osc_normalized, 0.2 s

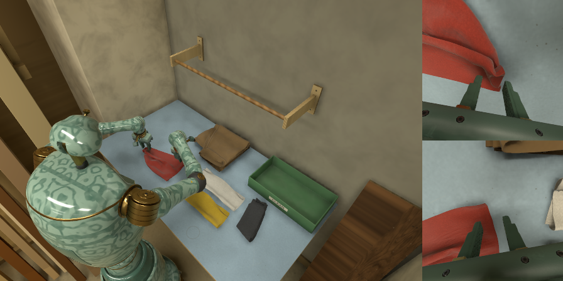R 537 -71 41, 10 -1 -99, -10 -100 0, 36. L 535 199 43, 10 1 -100, -9 100 0, 37. Base. Camera -230 -671 1158, 62 34 -70, 45 -89 -2

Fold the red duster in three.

[0.027, 0.009, 0.083, 0.024, -0.005, -0.217, 0.28, 0.024, -0.005, 0.078, -0.018, -0.009, 0.225, 0.28, 0.000, 0.000, 0.000]
